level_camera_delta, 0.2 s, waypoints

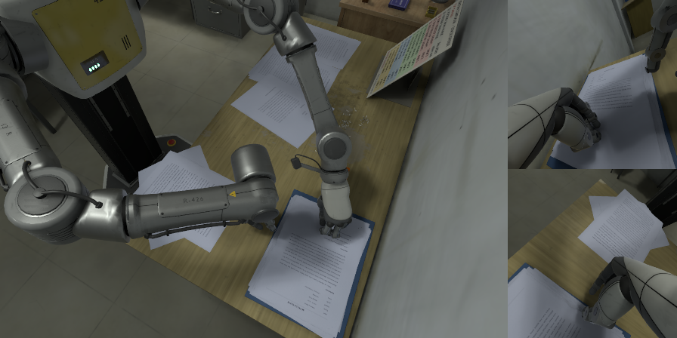R 26 702 264, 56 79 -27, -71 62 34, 14, tips 15 29 134, 16 72 136, 7 47 80, -11 43 72. L 187 737 280, 1 100 -5, -18 5 98, 3, tips 17 -42 134, 25 -61 135, 6 -60 135, -11 -44 65. Base. Camera 761, 0 85 53, 100 0 0

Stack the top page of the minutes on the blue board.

R494501502499500499500t500500500i500500500m500499499r500500499 L499495500500500500501t500500500i501500500m500500500r500500503 B500500500
